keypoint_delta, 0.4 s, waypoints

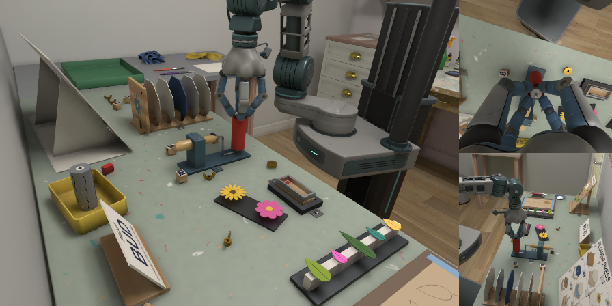R 40 280 749, 0 100 0, 7 0 -100, 22, tips 0 -19 158, 21 0 157, 0 23 158, -21 0 157. Camera 411, 2 48 88, 100 -4 0

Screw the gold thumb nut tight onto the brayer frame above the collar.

R501483499499501519501501481t500489499i509500500m500509499r491500500
